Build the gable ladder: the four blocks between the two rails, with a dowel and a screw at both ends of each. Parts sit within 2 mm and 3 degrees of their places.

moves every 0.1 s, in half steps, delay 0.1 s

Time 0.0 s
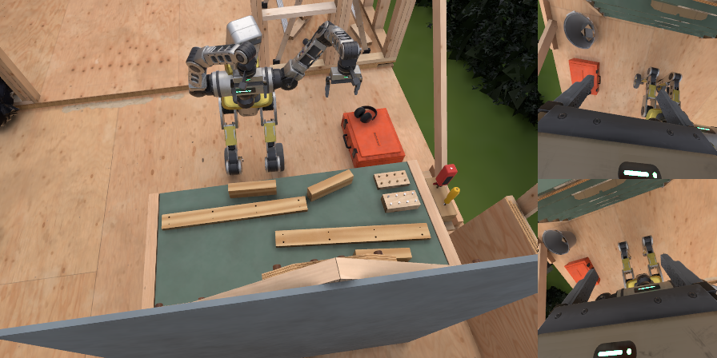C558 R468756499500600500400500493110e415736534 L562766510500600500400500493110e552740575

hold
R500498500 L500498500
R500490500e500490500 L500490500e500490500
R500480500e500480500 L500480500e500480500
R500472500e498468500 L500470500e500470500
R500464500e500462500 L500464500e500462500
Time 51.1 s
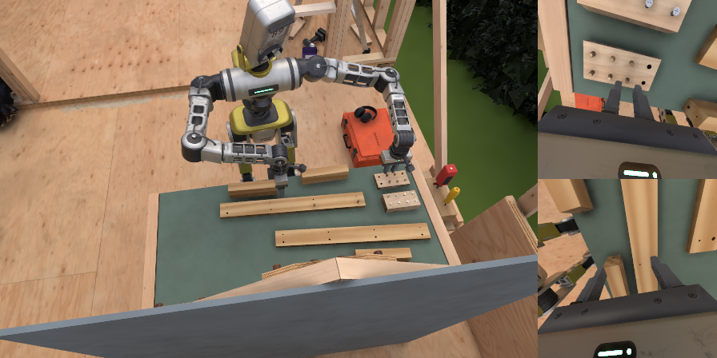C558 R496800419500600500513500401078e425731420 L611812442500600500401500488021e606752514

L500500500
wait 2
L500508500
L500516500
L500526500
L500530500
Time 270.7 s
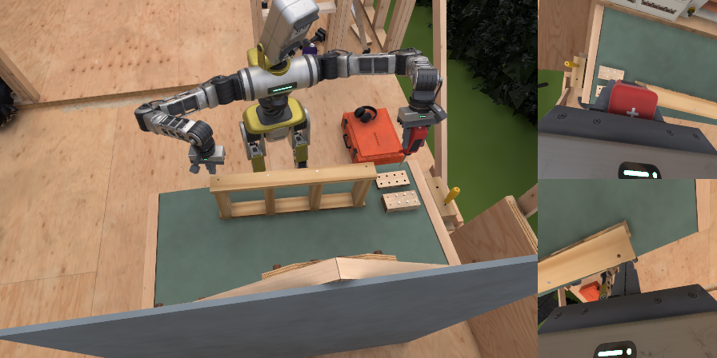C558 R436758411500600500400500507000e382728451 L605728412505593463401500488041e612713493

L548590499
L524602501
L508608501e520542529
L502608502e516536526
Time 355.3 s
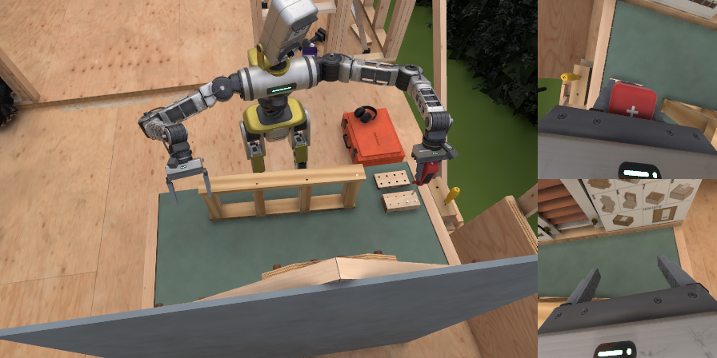C558 R425747377517569430403500476100e376750460 L624769404505592460401500488041e620735497

L498516500
hold
hold
hold
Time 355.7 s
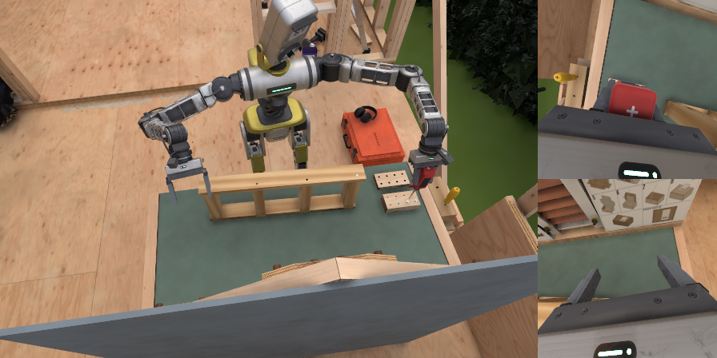C558 R425747377517569430403500476100e376749460 L624772404505592460401500488041e620735497

L502508500
L502518502
L502524502
L502522502
L500518500
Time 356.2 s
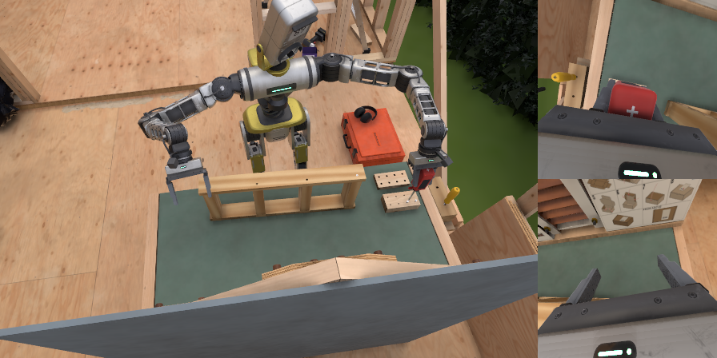C558 R425747377517569430403500476100e376749460 L624776404505592460401500488041e620736497

L500516500502500500500
L498512500
hold
L500506502
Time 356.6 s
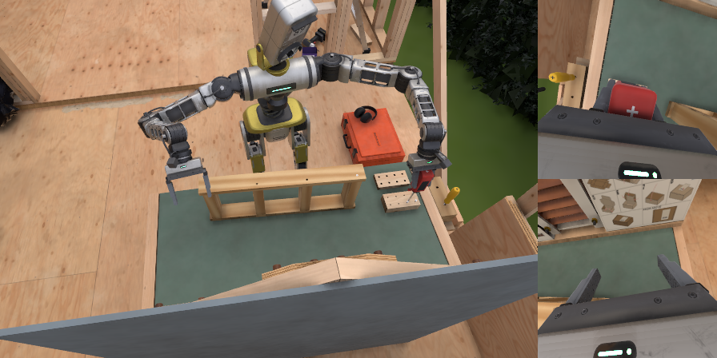C558 R425747377517569430403500476100e376749460 L624778404505592460401500488041e620737497

L502494502
L502486500
L500472500
L498454500
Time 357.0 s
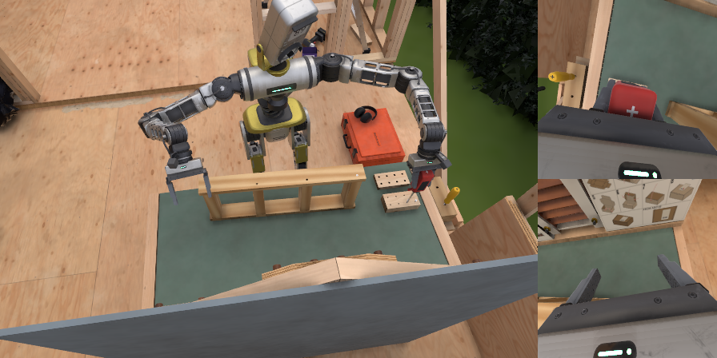C558 R425747377517569430403500476100e376749460 L624777404505592461401500488041e620736497

L498442500
L500446500
L500460500
L500480500
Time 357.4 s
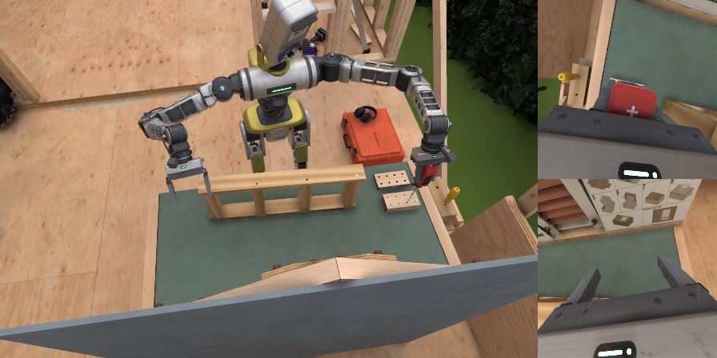C558 R425747377517569430403500476100e376749460 L624768404505592461401500487041e619734496

hold
hold
hold
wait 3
L488494502498500498500
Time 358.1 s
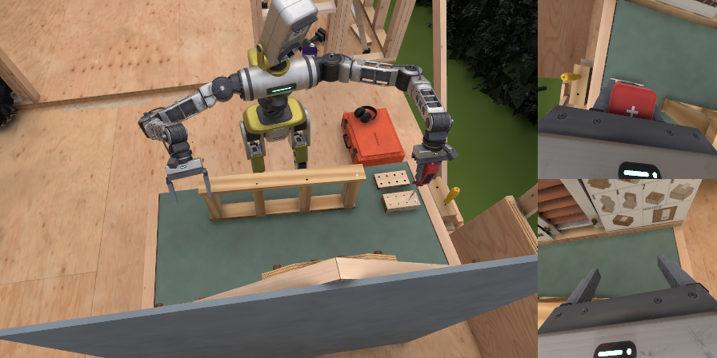C558 R425747377517569430403500476100e376749460 L624765404505592461401500488041e619733495

L474486502494500499500
L450472503490500497500
L430462502487500496500
L411456502485500494500
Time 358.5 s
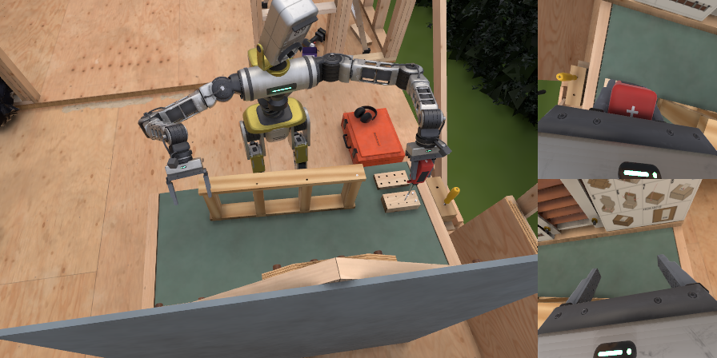C558 R425747377517569430403500476100e376749460 L617762405507590456401501487041e620733497

L405452501483500494500
L403448499483500496500e495480493
L403444497485502496500e489474479
L406440491488502498500e481470464
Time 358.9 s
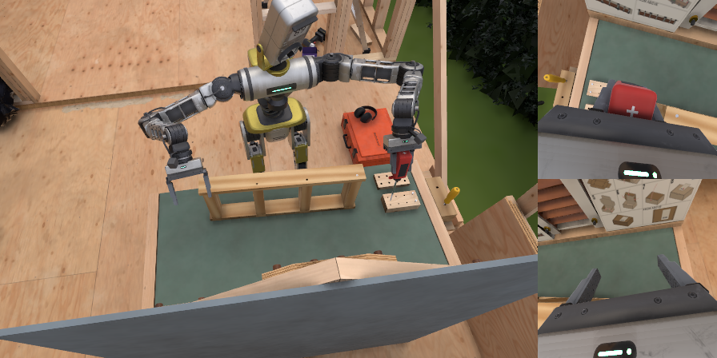C558 R425747377517569430403500476100e376749460 L597752405510583446401503487041e619730497

L409436484490500499500e476470455
L416430477492500501500e466462446
L419428473496500503500e457456441
L418430475501502504500e450450442
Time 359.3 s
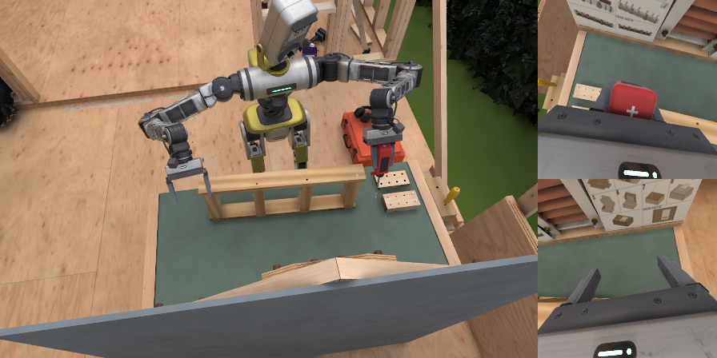C558 R425747377517569430403500476100e376749460 L578738401510580440401503487041e614724488

L414432480503502504500
L410440488505500503500
L403448497509500505500
L400458506513500504500
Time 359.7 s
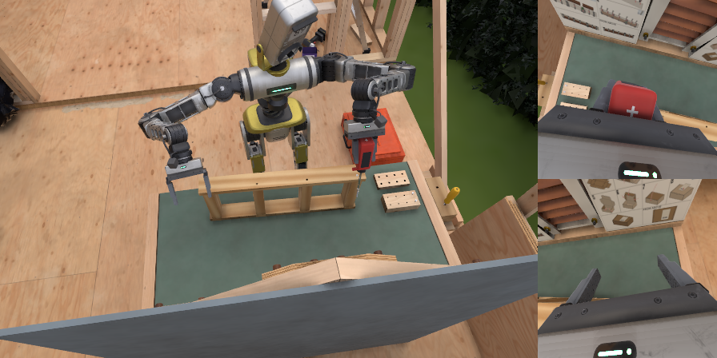C558 R425747377517569430403500476100e376749460 L559725397508582443401501488041e602713476

L397464512514500502500
L395468517514500502500
L396468519514500502500e415458471
L404470518514500502500e416462479
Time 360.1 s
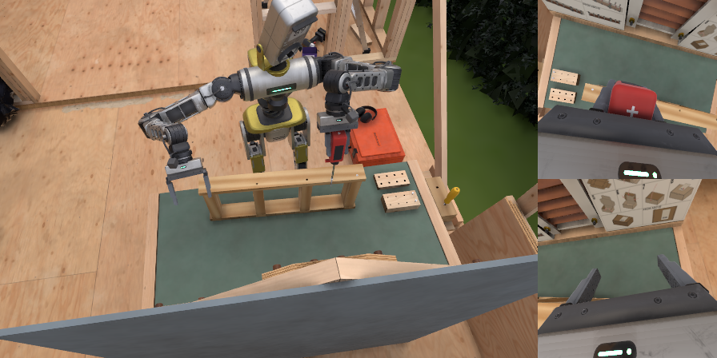C558 R425747377517569430403500476100e376749460 L537717400506588452401500487041e586705467

L415476516514500502500e422462489
L439482511510502501500e443468500
L463488507504502501500e464476503
L484494504502500502500
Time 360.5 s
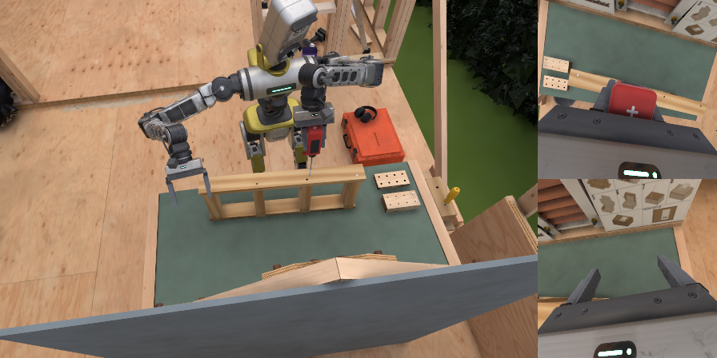C558 R425747377517569430403500476100e376749460 L521713403505592460401500488041e568696464

hold
hold
hold
L502506502
L502516502
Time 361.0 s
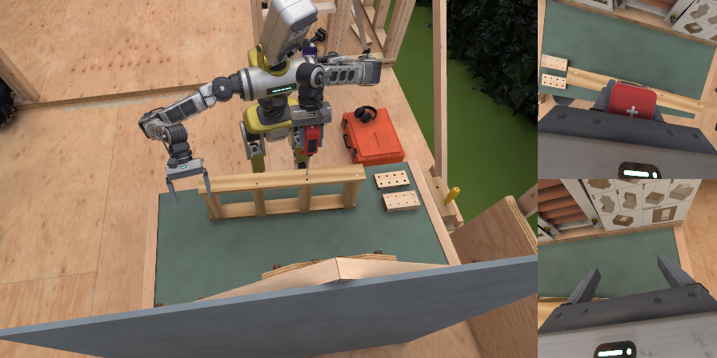C558 R425747377517569430403500476100e376749460 L520713403505592461401500488041e568696464

L504524501
L502528502
L502526502
L500520500
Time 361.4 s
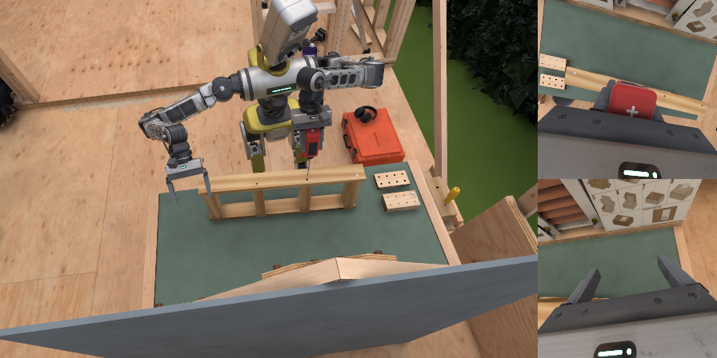C558 R425747377517569430403500476100e376749460 L521718403505592461401500488041e571699463

L500516500
L500514502
hold
L500500500
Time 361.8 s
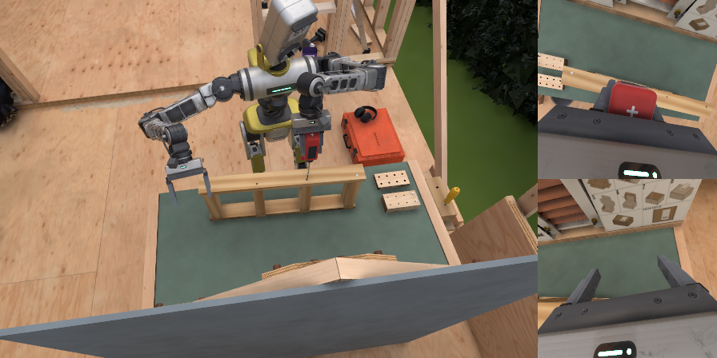C558 R425747377517569430403500476100e376749460 L521722403505592461401500488041e572700463

hold
hold
L500508502
L500516502
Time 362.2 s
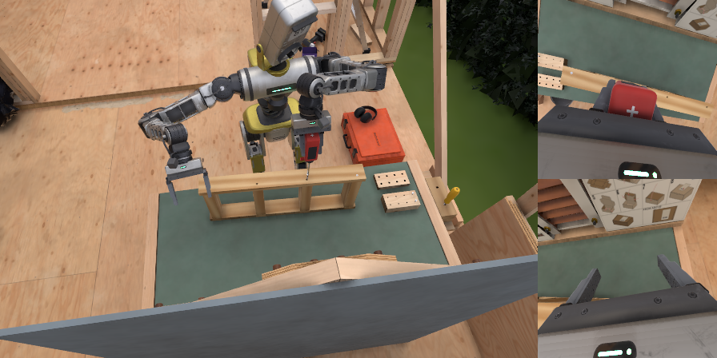C558 R425747377517569430403500476100e376749460 L521722403505592461401500488041e573700463

L500522500
L498524500
L500526502
L500534502
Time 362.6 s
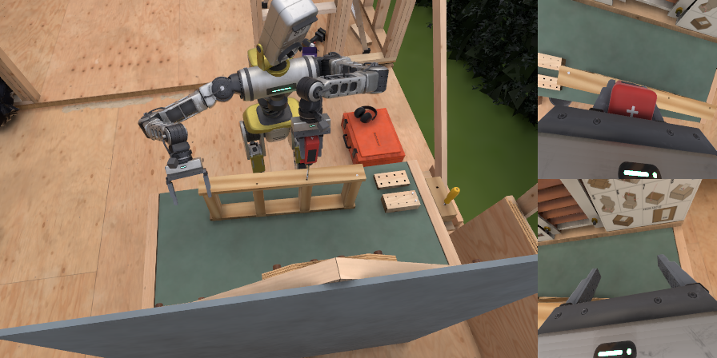C558 R425747377517569430403500476100e376749460 L521726403504591460401499488041e575702462

L502538498
L501542494
hold
hold
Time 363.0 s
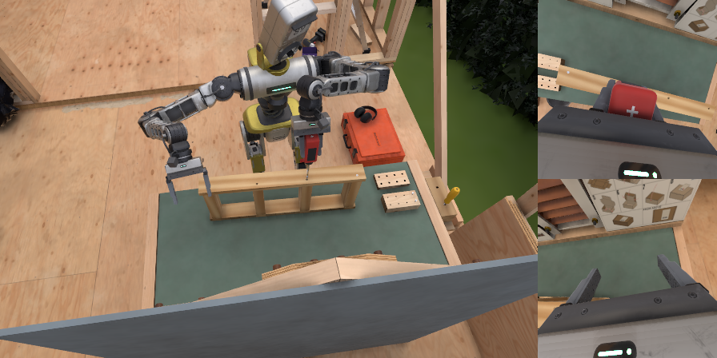C558 R425747377518569430403500476100e376749460 L521726404504591458401499487041e575703462

L501542494
hold
L499542492
L499542492
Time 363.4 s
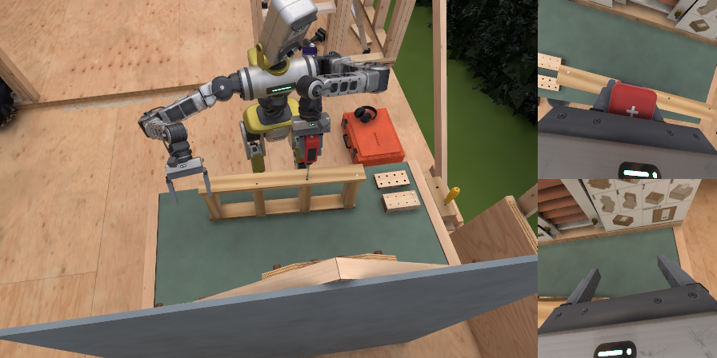C558 R425747377517569430403500476100e376749460 L521726404504591458401499487041e575703462

L499542492
L501542492
L501542492
hold
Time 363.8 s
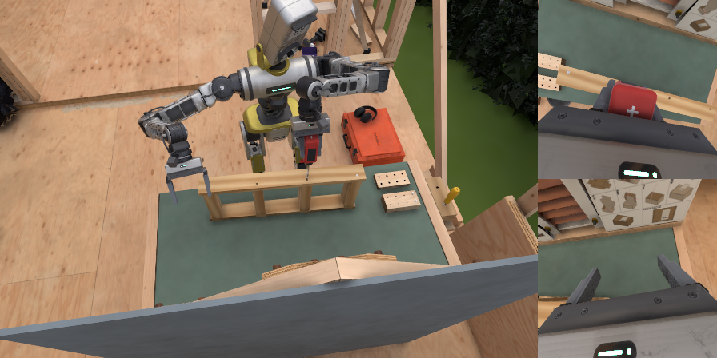C558 R425747377517569430403500476100e376749460 L521726404505591458401499487041e575703462

L499542494
L499542494
hold
L501542492
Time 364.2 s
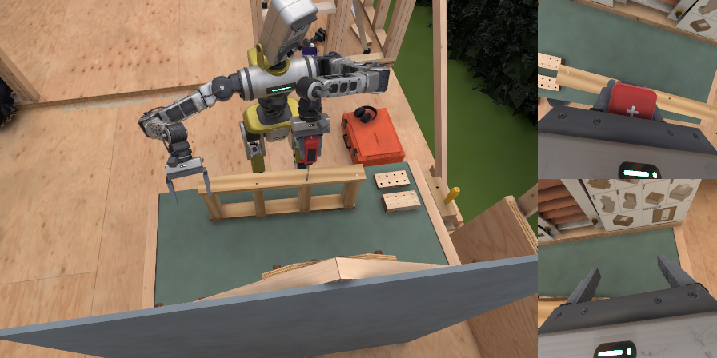C558 R425747377517569430403500476100e376749460 L521727404505591458401499487041e575703462

L501542492
hold
L499542492
L499542492
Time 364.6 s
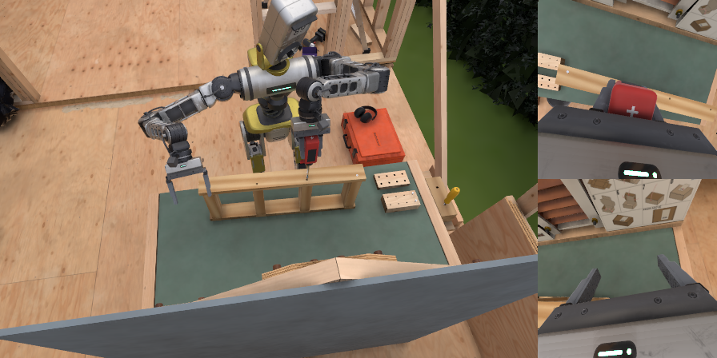C558 R425747377517569430403500476100e376749460 L521727404505591459401499487041e576703462

L499542494
hold
L501542492
L501542492
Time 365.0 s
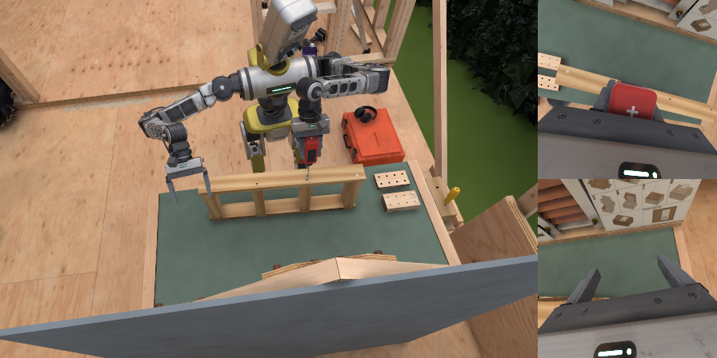C558 R425747377517569430403500476100e376749460 L521728404505591458401499487041e576703462

L499542492
L499542494e506510497
L499542494
hold
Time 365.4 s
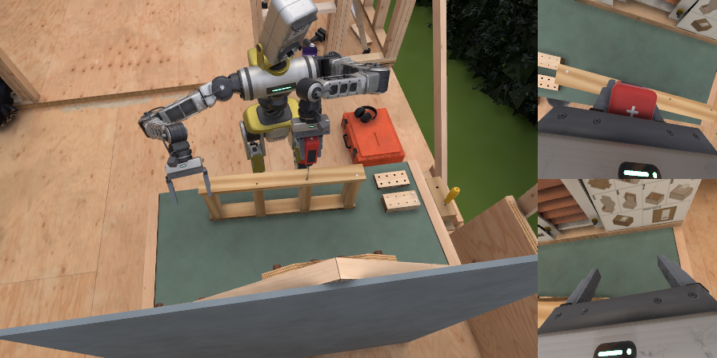C558 R425747377517569430403500476100e376749460 L521728404505591459401499486041e576703462

L499542492
L499542492
hold
L499542494
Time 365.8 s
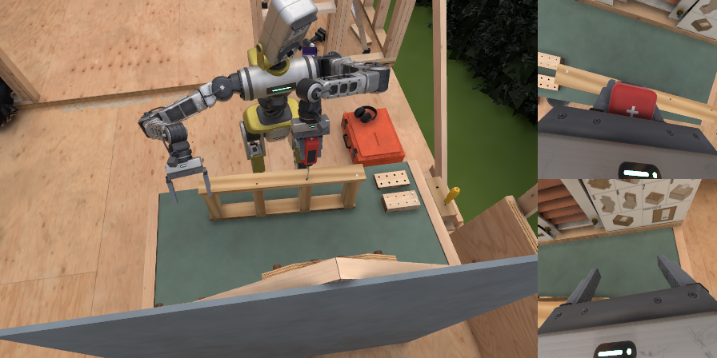C558 R425747377517569430403500476100e376749460 L521728404505591459401499486041e576703462

L499542494
hold
L499544492
hold
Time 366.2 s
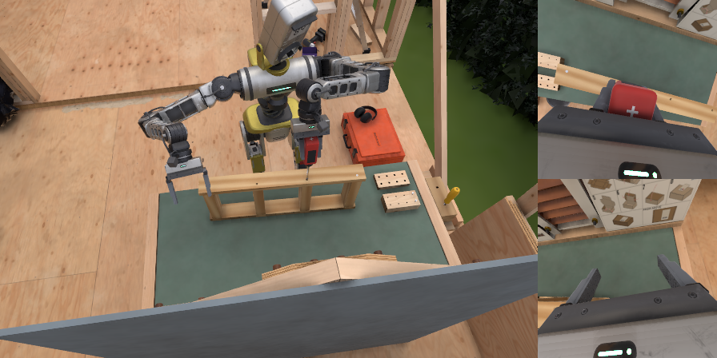C558 R425746377517569430403500476100e376749460 L521729404505591459401499486041e576703462

hold
hold
L499544494
hold
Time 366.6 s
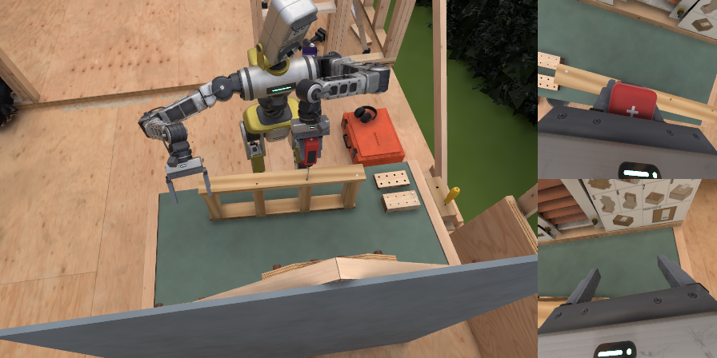C558 R425747377517569430403500476100e376749460 L521729404505591459401499486041e576703462

hold
L499544492
hold
L499544492
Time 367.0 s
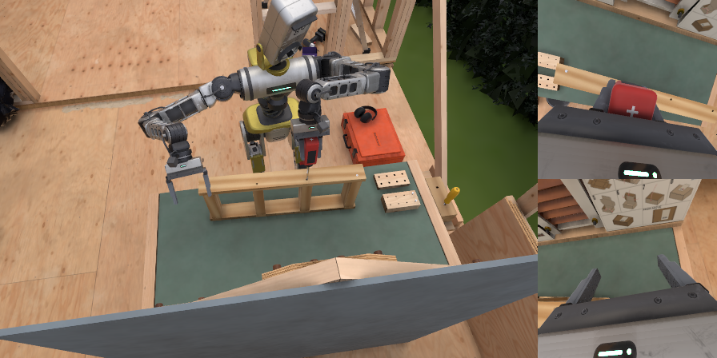C558 R425746377517569430403500476100e376749460 L521729404505591458401499486041e576703462

hold
L499544492
hold
L499544494
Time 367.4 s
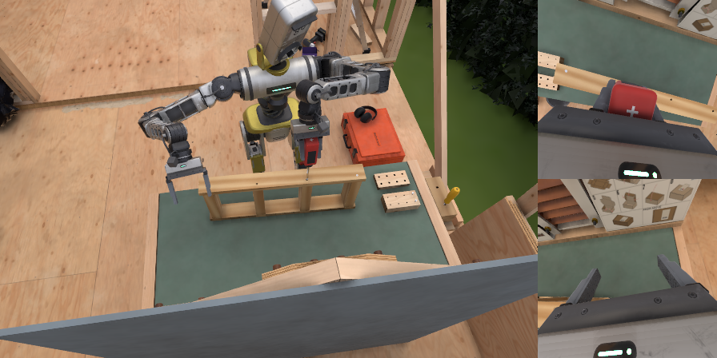C558 R425746377517569430403500476100e376749460 L521730404505591459401499486041e576704462

L499544494
L499544492
L499544492
L499544492
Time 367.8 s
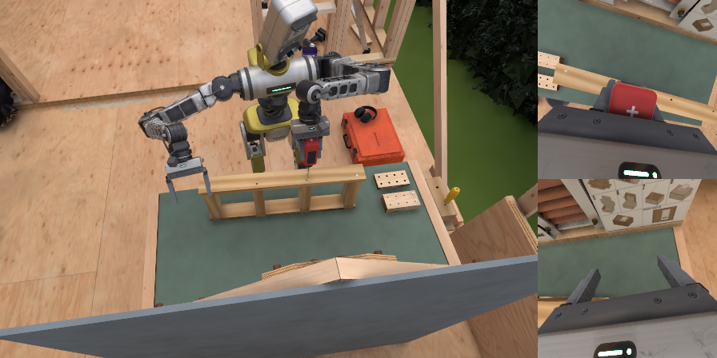C558 R425746377517569430403500476100e376749460 L521730404505591458401499486041e576704462

L499546492
hold
hold
hold
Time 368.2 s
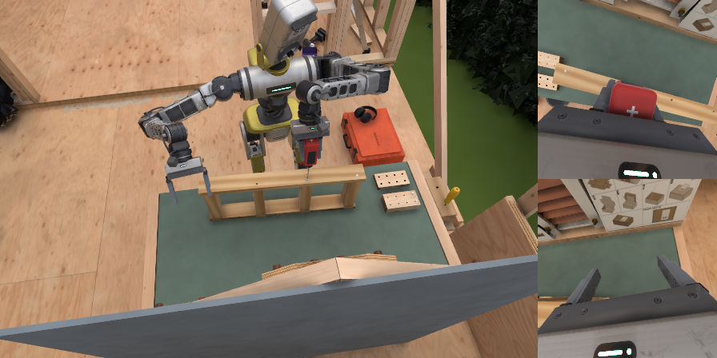C558 R425746378517569430403500476100e376749460 L521730404505591459401499486041e576704462

hold
hold
hold
hold
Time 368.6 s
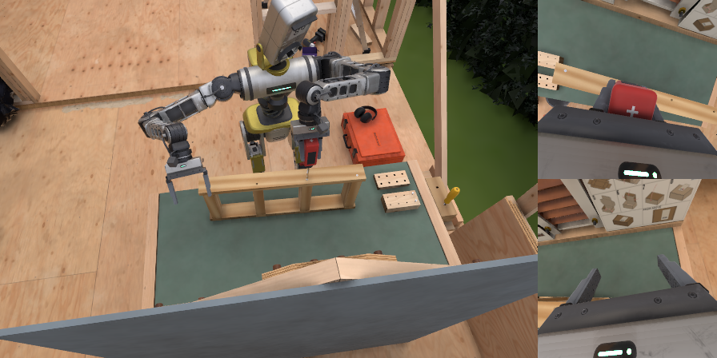C558 R425746377517569430403500476100e376749460 L521731404505591459401499485041e576704462

L499542494
hold
hold
hold
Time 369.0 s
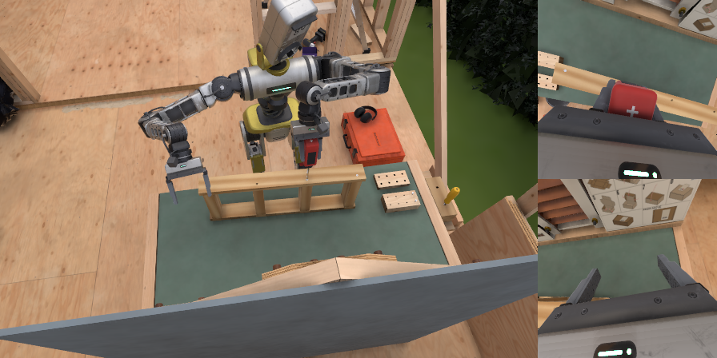C558 R425746377517569430403500476100e376749460 L521731404505591459401499485041e577704462

hold
hold
hold
hold
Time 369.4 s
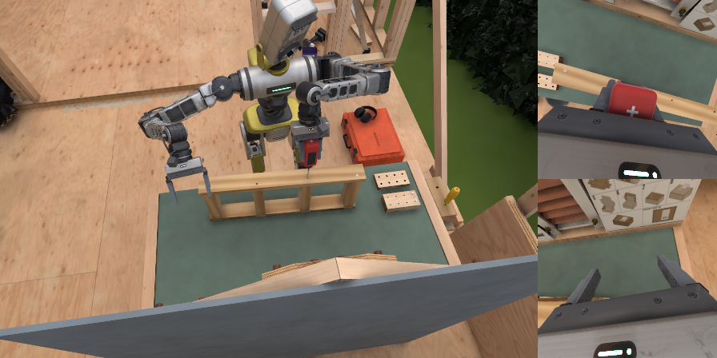C558 R425746377517569430403500476100e376749460 L521731404505591459401499485041e577704462

hold
L499524494
L499508494
L499484494504506497500
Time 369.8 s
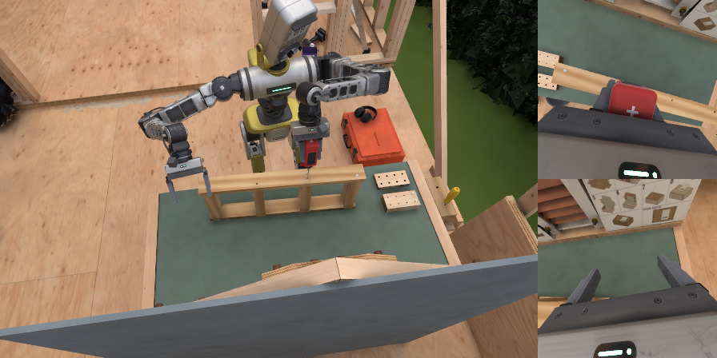C558 R425747377517569430403500476100e376749460 L521731404505591460401499485041e576704462

L503460494
L518454487
L535474475496500501500
L558492455494500499500
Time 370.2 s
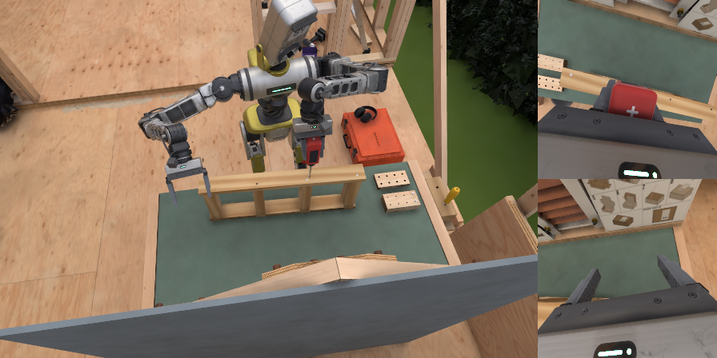C558 R425747377517569430403500476100e376749460 L524725401505592460401500488041e575702462

L578498439492500499500
L587498431492500499500e525512505
L592498433492500499500e521512503
L594502436492500499500e521514503
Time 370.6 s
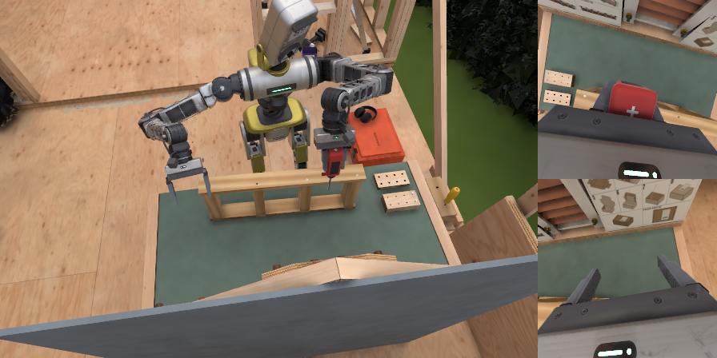C558 R425747377517569430403500476100e376749460 L542724387505589455401500488041e580705463

L599508444494500499500
L603518459494500499500
L606526477
L605536499
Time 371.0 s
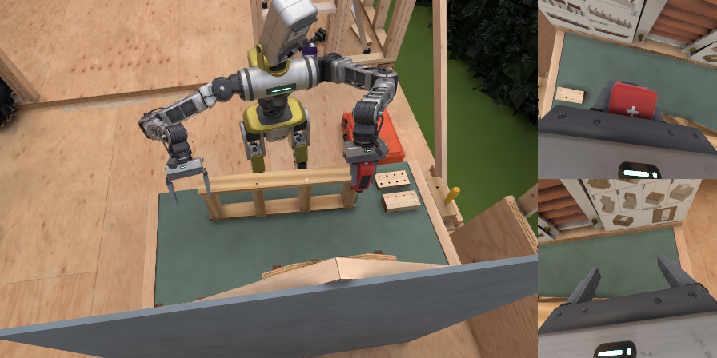C558 R425747377517569430403500476100e376749460 L561727378506588452401500488041e584709463

L599544516
L592552534502498500500e571530547
L587554546504498501500
L584554553504500501500
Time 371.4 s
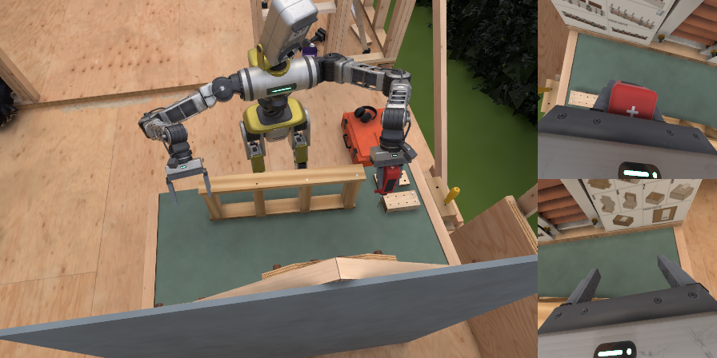C558 R425747377518569430403500476100e376749460 L582737382506588452401500487041e598716470

L582558555504500501500
L580558555506500499500
L580558555506500499500
L580556555504500501500e541528565
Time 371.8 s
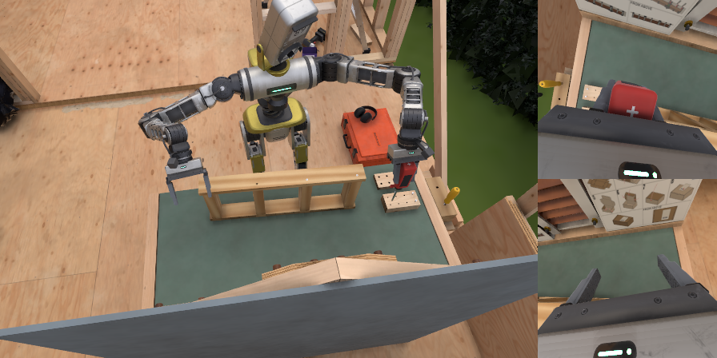C558 R425747377518569430403500476100e376749460 L600750393506589455401500488041e611724483

L582556555504500501500
L582558555506500501500
L580558555
L576552552504500499500
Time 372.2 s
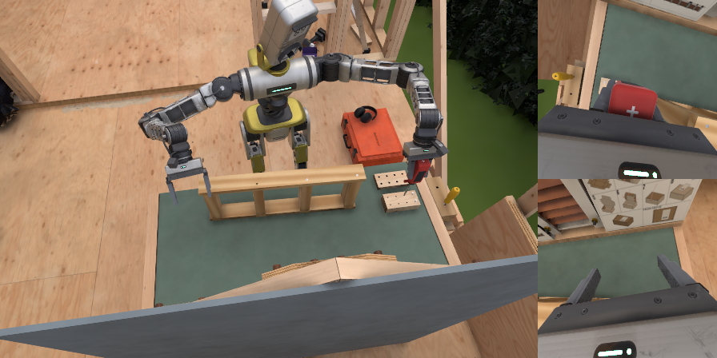C558 R425747377517569430403500476100e376749460 L617763405505591459401500488041e619730496

L569546547504500499500
L549532534
L529520520502500500500
L511508509
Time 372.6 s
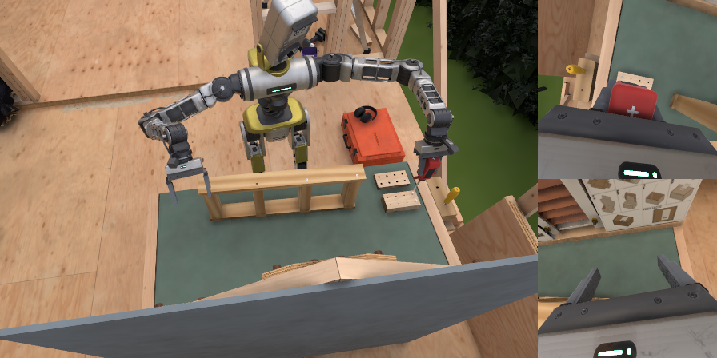C558 R425747377517569430403500476100e376749460 L630772413505592460401500488041e622735506

L505502503
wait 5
L498496500
hold
hold
L500496500
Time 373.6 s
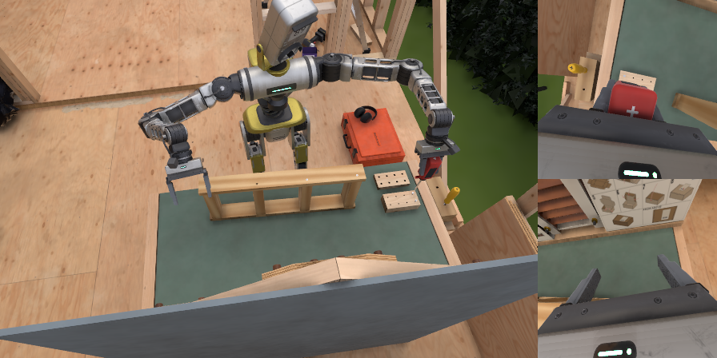C558 R425747377517569430403500476100e376749460 L631772414505592461401500488041e622736506

hold
L500500500
L500510500
L500520498
L502524498
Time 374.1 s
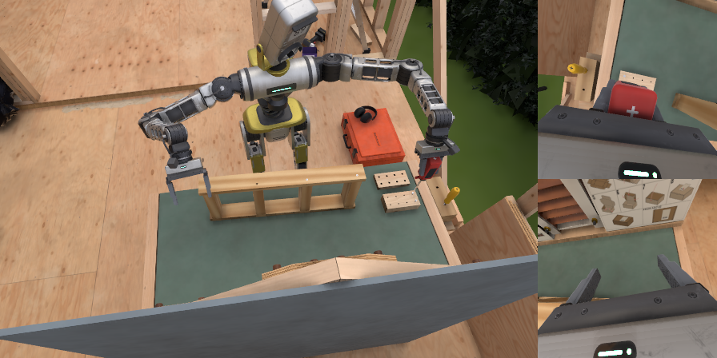C558 R425747377517569430403500476100e376749460 L631773414505592461401500488041e622736506

L500522500
L500520502
L500516502
L500512502
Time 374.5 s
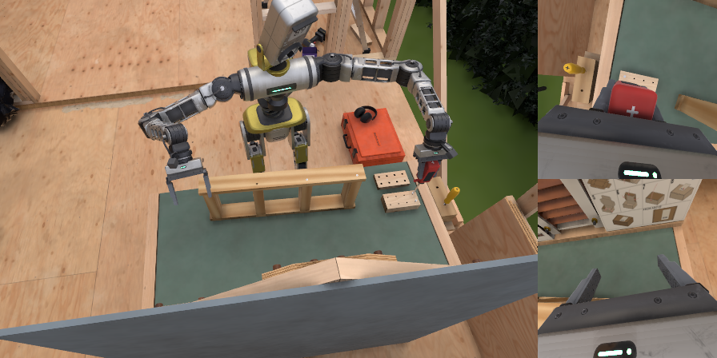C558 R425747377517569430403500476100e376749460 L631778414505592460401500488041e622737507

L500508500
L500502500
L500494500
L500484500e499490496
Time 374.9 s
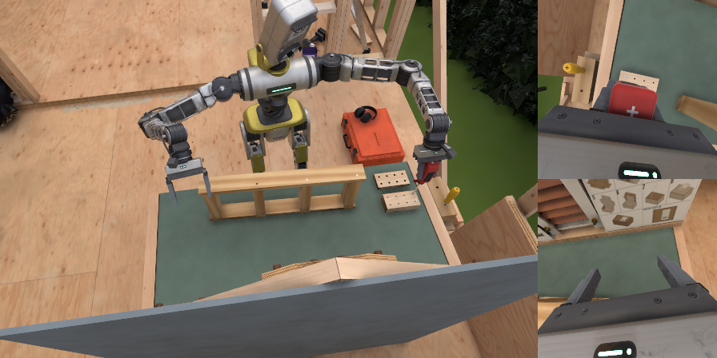C558 R425747377517569430403500476100e376749460 L631778414505592460401500488041e623738507

L500472498e498486498
Re502502498 L498456500e497484496
L498442500e497482494
L500444500
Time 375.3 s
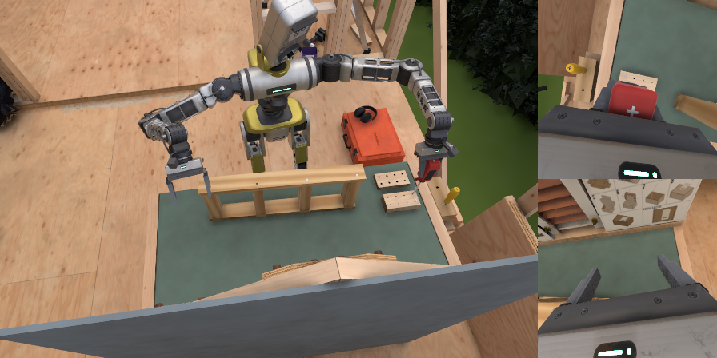C558 R425747377517570430403500476100e376750460 L631774414505592461401500488041e622735506

L500462502
L500480500
hold
hold
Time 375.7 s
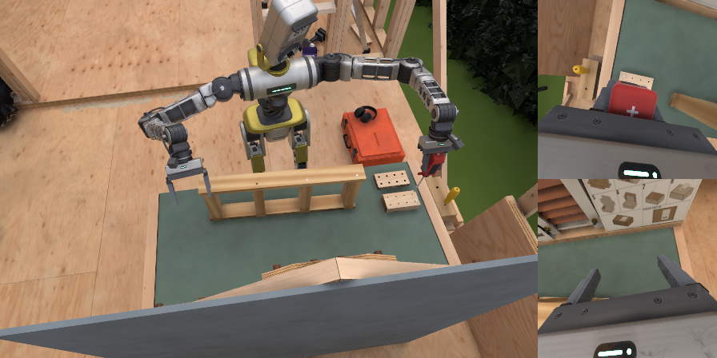C558 R425747377517569430403500476100e376749460 L631765414505592461401500488041e622733505

L500488500
L498476500
L498460500
L500450500
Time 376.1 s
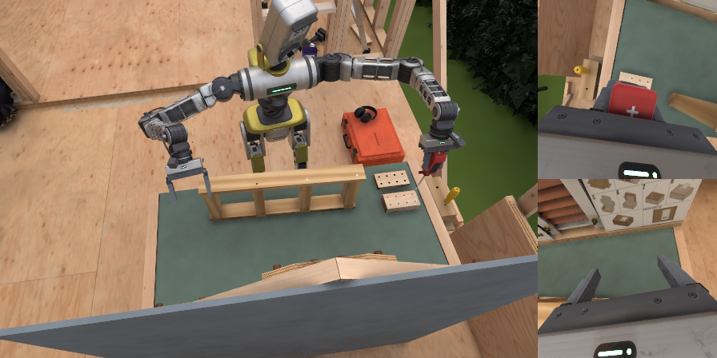C558 R425747377517569430403500476100e376749460 L631762414505592461401500488041e622732504

L500456500
L498470500
L500486502
hold
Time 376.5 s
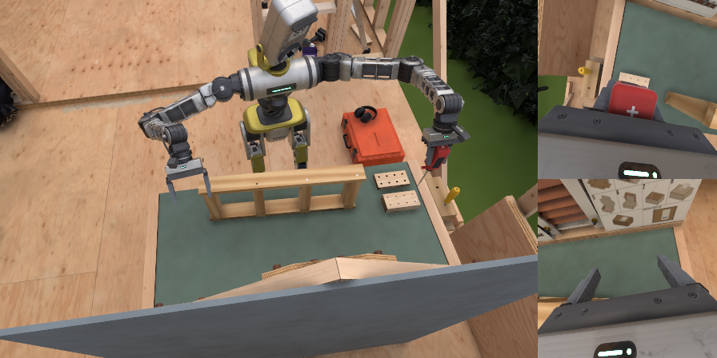C558 R425747377517569430403500476100e376749460 L631755414505592461401500488041e621730502

L500498500
hold
B500500499
B500500495
B500500486
